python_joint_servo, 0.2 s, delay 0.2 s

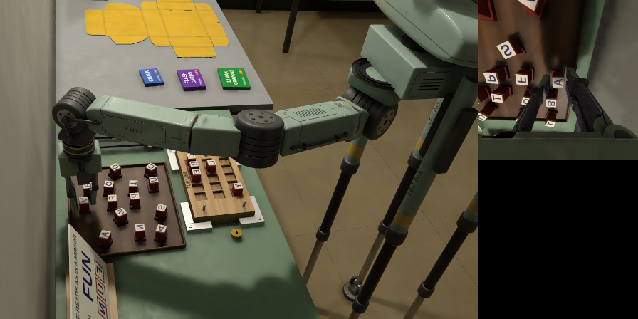R joints -28 99 99 58 78 87 -121, 890 -7 49, 0 0 -100, 100 4 0, 28. Torso joints 619. Base. Camera 881 838 879, -30 -71 -63, -95 28 14
arm.servo_j([-0.486, 1.722, 1.731, 1.004, 1.356, 1.517, -2.115])
arm.gripper.move(0.028)
torso.move(0.619)
base.move(0.000, 0.000, 0.000)

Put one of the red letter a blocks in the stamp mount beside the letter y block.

arm.servo_j([-0.486, 1.716, 1.735, 1.006, 1.359, 1.509, -2.116])
